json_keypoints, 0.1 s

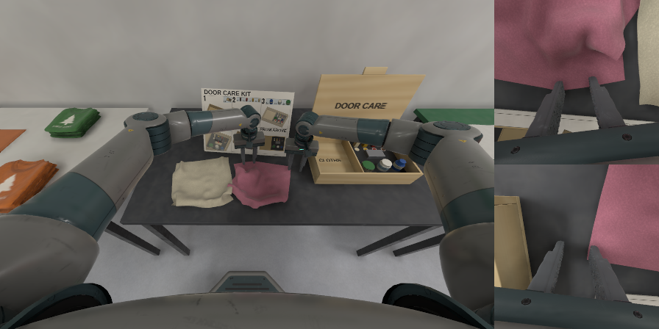R 631 -227 15, 0 -4 -100, 18 98 -4, 40. L 673 -9 14, 0 0 -100, -15 99 0, 39. Base. Head 0 52. Camera 131 -1 681, 61 0 -79, 0 -100 0
{"right": {"points": [631.1, -223.1, 134.7, 625.4, -256.8, 15.8, 635.8, -198.2, 13.6]}, "left": {"points": [672.9, -8.7, 133.8, 668.4, 20.3, 13.7, 677.3, -38.1, 13.8]}, "base": [0.0, 0.0, 0.000], "head": [0.000, 0.906]}

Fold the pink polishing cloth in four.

{"right": {"points": [631.9, -221.8, 139.3, 626.0, -254.3, 20.2, 636.4, -195.7, 18.6]}, "left": {"points": [672.4, -6.8, 136.5, 668.2, 22.4, 16.5, 677.2, -36.0, 16.5]}}
